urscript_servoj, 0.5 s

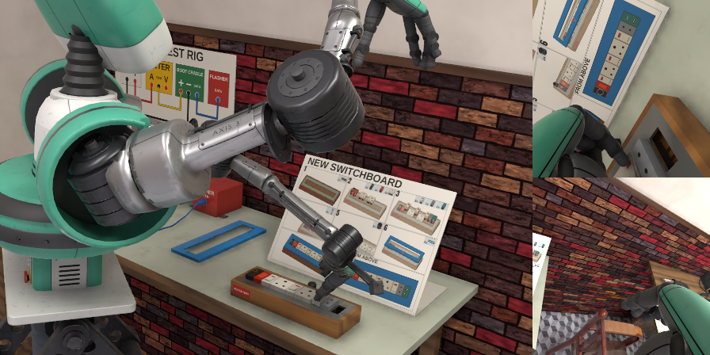R joints 122 37 -70 86 -97 106 -133, 473 -148 607, 0 0 -100, 100 0 0, 96, tips 15 -12 123, 21 106 124, 4 106 125, -13 107 122, -28 104 102. L joints 77 -1 -108 55 50 -96 86, 521 74 65, -27 43 -86, -85 -52 0, 10, tips 15 -27 124, 16 -61 124, 7 -44 65, -9 -40 59, -21 -40 53. Torso joints 353. Base. Camera -129 -1068 744, 38 87 -31, 92 -38 6
servoj([2.1290, 0.6435, -1.2168, 1.4954, -1.6919, 1.8417, -2.3222]) # right
rq_move(0) # right
set_thumb([0.015, -0.012, 0.123]) # right
set_index([0.021, 0.106, 0.124]) # right
set_middle([0.004, 0.106, 0.125]) # right
set_ring([-0.013, 0.107, 0.122]) # right
set_little([-0.028, 0.104, 0.102]) # right
servoj([1.3384, -0.0130, -1.8874, 0.9635, 0.8799, -1.6795, 1.4939]) # left
rq_move(228) # left
set_thumb([0.015, -0.027, 0.124]) # left
set_index([0.016, -0.061, 0.124]) # left
set_middle([0.007, -0.044, 0.065]) # left
set_ring([-0.009, -0.040, 0.059]) # left
set_little([-0.021, -0.040, 0.053]) # left
set_torso([0.353])
set_base([0.000, 0.000, 0.0000])

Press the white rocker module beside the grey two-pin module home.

servoj([2.1291, 0.6441, -1.2166, 1.4966, -1.6917, 1.8420, -2.3217]) # right
servoj([1.3553, 0.0075, -1.8746, 1.0033, 0.8879, -1.6996, 1.4930]) # left
rq_move(216) # left
set_thumb([0.015, -0.025, 0.125]) # left
set_index([0.015, -0.068, 0.126]) # left
set_middle([0.007, -0.043, 0.071]) # left
set_ring([-0.010, -0.040, 0.064]) # left
set_little([-0.022, -0.040, 0.059]) # left
set_base([0.000, 0.000, 0.0001])
